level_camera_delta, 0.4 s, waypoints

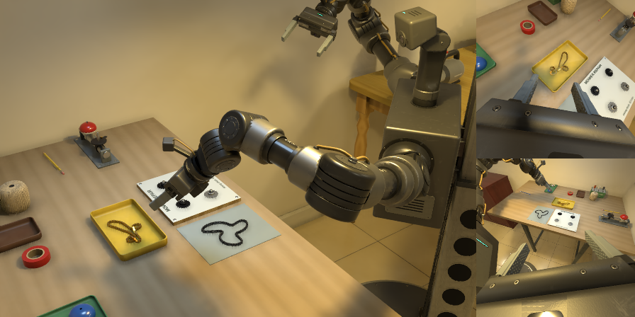R 188 507 1600, -55 48 -68, -83 -23 51, 110. L -176 692 1059, -65 71 26, 37 0 93, 66. Base. Camera 1649, 0 49 87, 100 1 0

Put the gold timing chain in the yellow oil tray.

done
